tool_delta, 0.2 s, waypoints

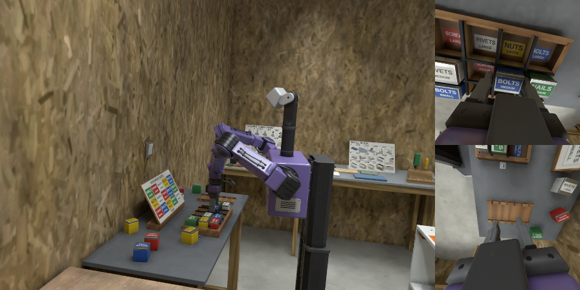R 34 461 2075, 0 100 0, -100 0 -5, 37. L 14 620 1820, 0 100 0, 22 0 97, 64. Base. Camera 682, 1 16 99, 100 -5 0

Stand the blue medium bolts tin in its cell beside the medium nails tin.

R499500501500500500500 L499502498500500500501 B500500500
